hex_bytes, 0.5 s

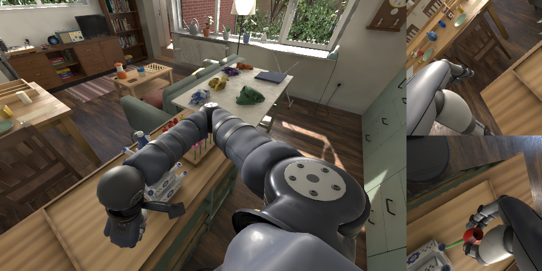R -170 463 158, -9 82 57, -27 53 -80, 19, tips 14 29 124, 24 63 125, 6 64 125, -10 43 56, -22 42 51. L -553 249 43, 0 100 0, 72 0 -70, 96, tips 15 12 123, 21 -106 124, 4 -106 125, -13 -107 122, -28 -104 102. Base. Head -46 43. Camera 703, 0 68 73, 100 0 0

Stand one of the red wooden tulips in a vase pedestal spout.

7FF7FA9607DA88280DF46800800800800800800800800800800800800800800800800800800800800800000800800800800800800800800800800800800800800800800800800800800
